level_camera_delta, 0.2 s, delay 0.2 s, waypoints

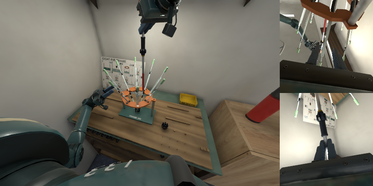R 13 45 434, -41 59 69, -85 1 -52, 8. L -162 334 435, 84 -55 6, -8 -1 100, 36. Base. Head 19 40. Camera 1341, 0 64 77, 100 0 0

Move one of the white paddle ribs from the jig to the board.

R583460489489466490493 L500500500 B500500500 E496500
